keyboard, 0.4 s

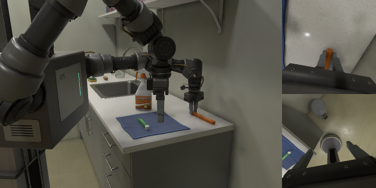R 61 256 714, 0 100 0, -10 0 -99, 110. L 302 462 1278, 0 100 0, 89 0 45, 19. Base. Camera 1392, 0 26 97, 100 2 0

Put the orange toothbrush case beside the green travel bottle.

L> a5 r38 s13 e3 x8
